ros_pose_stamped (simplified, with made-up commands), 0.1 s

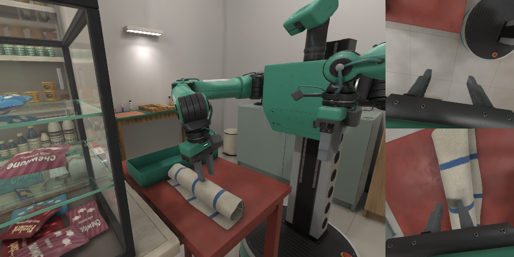R 598 -26 70, -20 0 -98, 98 4 -20, 28. L 367 198 151, 1 -1 -100, -100 -5 -1, 70. Camera 909 358 347, -55 -79 -26, -81 58 -3
right_pose: {position: {x: 0.5976, y: -0.0260, z: 0.0701}, orientation: {x: -0.689, y: -0.718, z: 0.069, w: 0.075}}
right_gripper: {position: 0.0284}
left_pose: {position: {x: 0.3671, y: 0.1978, z: 0.1511}, orientation: {x: 0.725, y: -0.688, z: 0.006, w: 0.000}}
left_gripper: {position: 0.0699}

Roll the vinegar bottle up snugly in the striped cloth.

right_pose: {position: {x: 0.6190, y: -0.0257, z: 0.0610}, orientation: {x: -0.689, y: -0.717, z: 0.072, w: 0.077}}
right_gripper: {position: 0.0288}
left_pose: {position: {x: 0.3679, y: 0.1979, z: 0.1510}, orientation: {x: 0.725, y: -0.689, z: 0.006, w: 0.001}}
